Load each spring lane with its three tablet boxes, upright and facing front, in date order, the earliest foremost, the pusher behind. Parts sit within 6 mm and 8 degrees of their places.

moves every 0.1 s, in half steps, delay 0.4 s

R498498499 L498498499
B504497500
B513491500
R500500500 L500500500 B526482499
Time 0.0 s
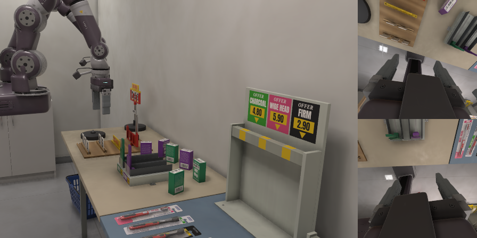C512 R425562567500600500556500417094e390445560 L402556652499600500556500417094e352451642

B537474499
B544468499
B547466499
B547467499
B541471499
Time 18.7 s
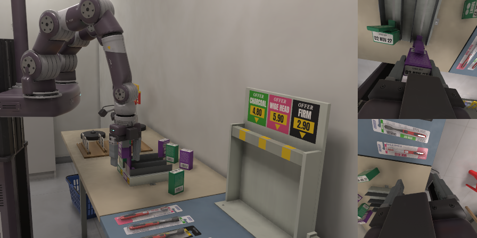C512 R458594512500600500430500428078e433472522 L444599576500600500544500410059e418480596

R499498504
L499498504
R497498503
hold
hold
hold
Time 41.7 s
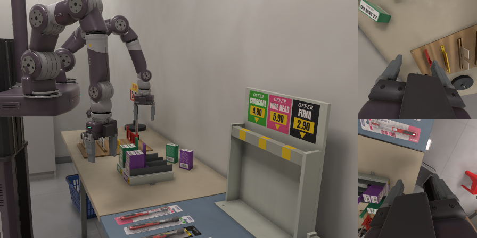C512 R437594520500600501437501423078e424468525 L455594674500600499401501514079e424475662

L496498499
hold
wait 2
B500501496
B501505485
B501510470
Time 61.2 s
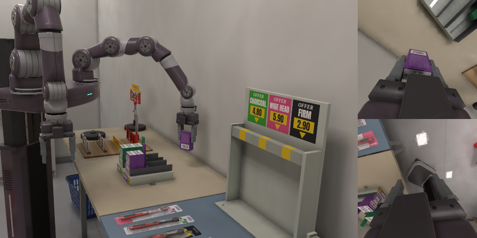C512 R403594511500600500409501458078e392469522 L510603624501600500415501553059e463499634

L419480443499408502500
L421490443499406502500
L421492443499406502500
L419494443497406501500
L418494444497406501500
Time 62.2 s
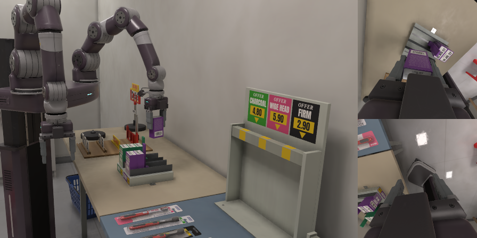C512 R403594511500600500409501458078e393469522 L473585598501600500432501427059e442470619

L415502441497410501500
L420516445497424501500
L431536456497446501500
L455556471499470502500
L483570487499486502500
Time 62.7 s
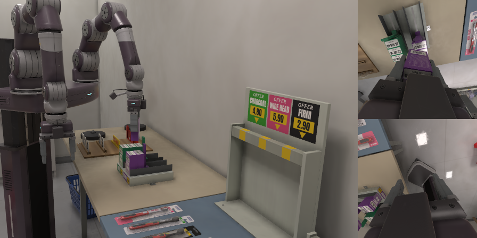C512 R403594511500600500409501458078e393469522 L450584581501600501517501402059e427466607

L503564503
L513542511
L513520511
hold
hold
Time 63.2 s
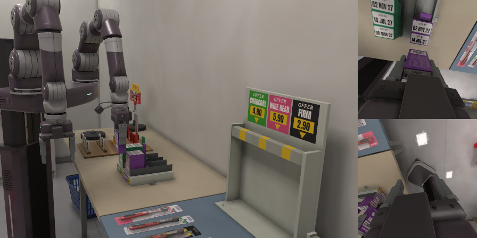C512 R403594511501600500409501458078e393469522 L441597575500600501543501410059e425474598

hold
hold
L501516503498500499500
L504532506
L515534512
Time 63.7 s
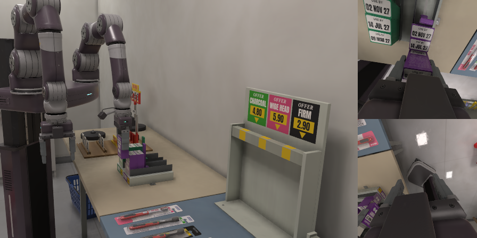C512 R403594511501600500409501458078e393469522 L443601576500600501543501410059e428479597

L526524516
L540514523
L548508526
L535516519
L516526510
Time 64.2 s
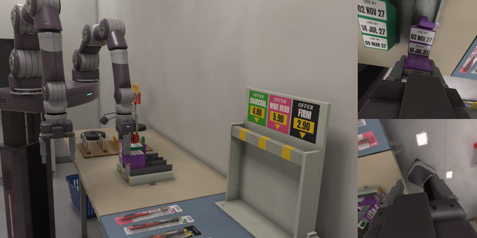C512 R403594511501600501409501458078e393469522 L446608577500600500543500410059e432485596

L501536503
L492540499
L488538498
L490530498
L494520500
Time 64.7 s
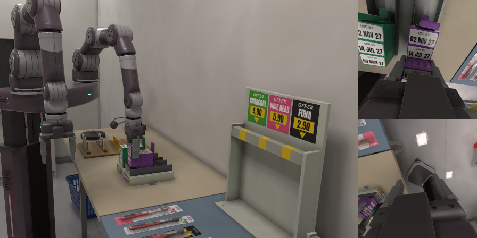C512 R403594511500600500409501458078e393469522 L453612581500600500543500410059e437489599

L496514500
L497506501
hold
hold
L497502503500500500535
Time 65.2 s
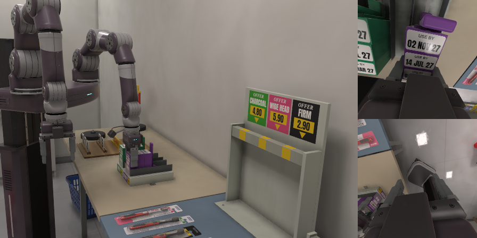C512 R403594511501600500409501458078e393469522 L451621580500600500543500410059e438497596

hold
L499498502
L499490502
L499476504
L497460503
L489436500
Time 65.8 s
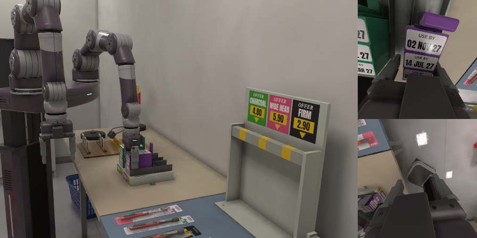C512 R403594511500600501409501458078e393469522 L451621580500600500543500410094e437497595

L477420498
L457418495
L439422492
L427434490
L421444488
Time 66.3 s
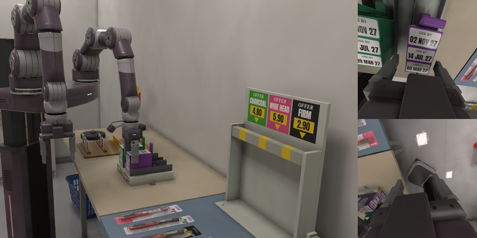C512 R403594511500600501409501458078e393469522 L451613580501600500543500410094e435490597

L427458490
L436468494
L453478495
L467484496
L483492500499500502500
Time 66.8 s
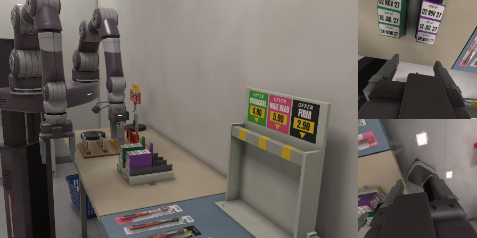C512 R403594511500600501409501458078e393469522 L435594577501600500543500410094e421472598

hold
hold
hold
hold
hold
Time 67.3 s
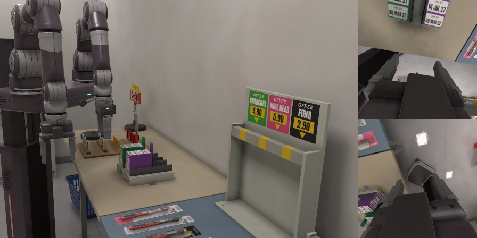C512 R403594511500600501409501458078e393469522 L425589576501600500543500410094e413467599

hold
hold
hold
hold
hold
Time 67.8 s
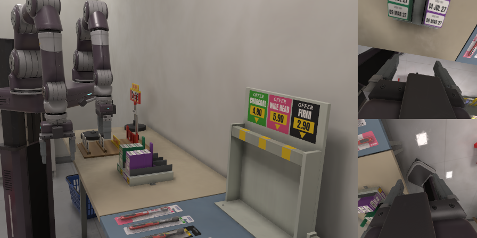C512 R403594511501600500409501458078e393469522 L425589576500600500543500410094e413467599

hold
hold
hold
hold
hold
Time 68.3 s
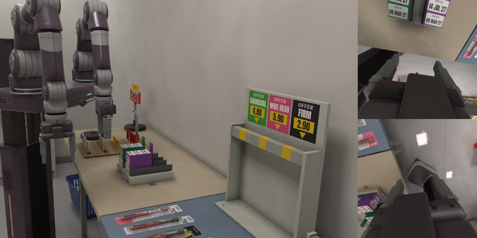C512 R403594511501600500409501458078e393469522 L425589576500600500543500410094e414467599

done
